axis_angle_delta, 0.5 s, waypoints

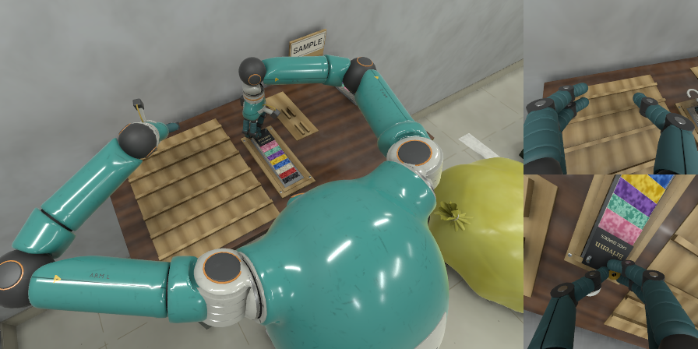R 498 -87 57, -1 0 -100, -49 87 0, 2, tips 0 -10 143, 12 3 144, -12 14 146. L 558 193 185, 72 -23 -65, -30 -95 0, 63, tips 0 41 146, 12 -40 147, -12 -40 146. Base. Camera -96 240 811, 49 -28 -83, -53 -85 -3

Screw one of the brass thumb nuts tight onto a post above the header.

right position: 0.0 0.0 0.0; rotation: 0.00 0.00 -1.00 16.1; gripper: 0.0; thumb: 0.0 2.2 -1.2; index: 0.0 -0.2 0.0; middle: 0.0 -3.1 -1.7
left position: 0.0 0.0 0.0; gripper: 6.4; thumb: 0.0 0.0 0.0
